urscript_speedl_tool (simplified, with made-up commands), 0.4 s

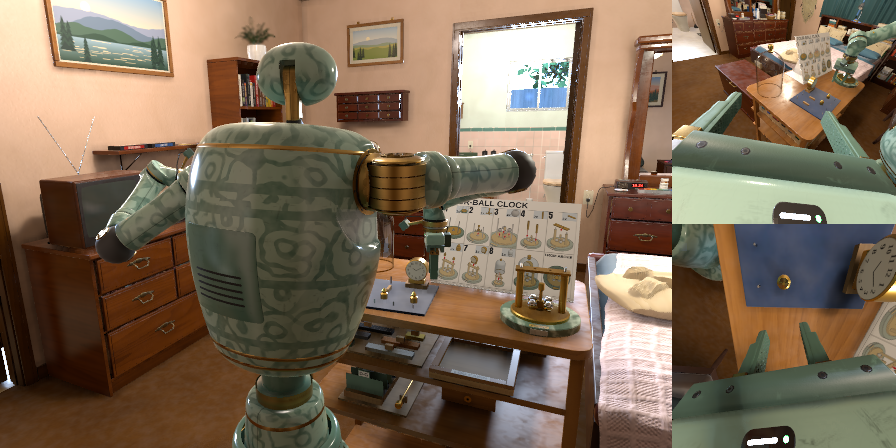R 266 430 1218, 0 100 -1, 14 1 99, 42. L -338 205 1385, 92 26 29, 27 11 -96, 110. Base. Camera 537, -1 23 97, 100 2 0

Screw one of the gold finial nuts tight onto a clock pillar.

right: speedl(in_tool([0.109, 0.028, 0.081, 0.00, -0.01, -0.11]), a=5)
right: rq_move(157)
left: speedl(in_tool([0.000, 0.000, 0.000, 0.00, 0.00, 0.00]), a=5)
left: rq_move(0)
set_base([0.000, 0.000, 0.000])
